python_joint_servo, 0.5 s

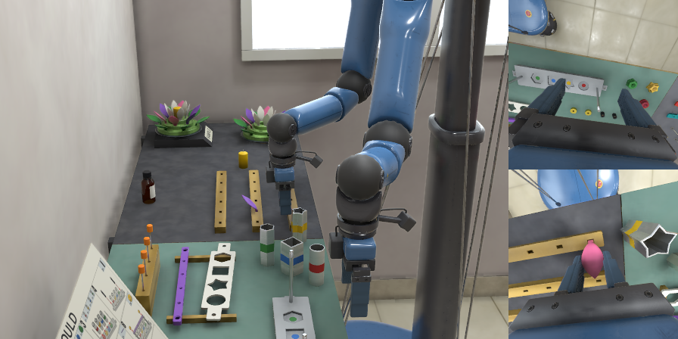R joints -47 5 86 2 -93 47, 336 67 883, -4 0 -100, -1 100 0, 36. L joints 70 28 80 0 -108 -70, 255 699 1028, 0 0 -100, 0 100 0, 94. Torso joints 831. Base. Camera 446 1746 1729, -2 -92 -40, -100 2 -1
right.servo_j([-0.819, 0.093, 1.499, 0.028, -1.624, 0.814])
right.gripper.move(0.036)
left.servo_j([1.223, 0.481, 1.401, 0.000, -1.881, -1.223])
left.gripper.move(0.094)
torso.move(0.831)
base.move(0.000, 0.000, 0.000)

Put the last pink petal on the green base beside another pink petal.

right.servo_j([-0.789, 0.049, 1.865, 0.009, -1.909, 0.657])
right.gripper.move(0.034)
left.servo_j([1.222, 0.479, 1.403, 0.000, -1.883, -1.223])
